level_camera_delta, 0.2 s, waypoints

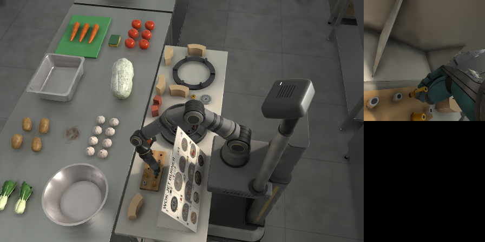R -152 1476 688, -1 100 0, 57 1 -82, 7, tips 12 27 105, 18 47 106, 3 47 105. Base. Camera 1560, -1 83 56, 100 1 0

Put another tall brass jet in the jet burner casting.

R513477561499519499493t501508498i499495498m500498499 B500500500
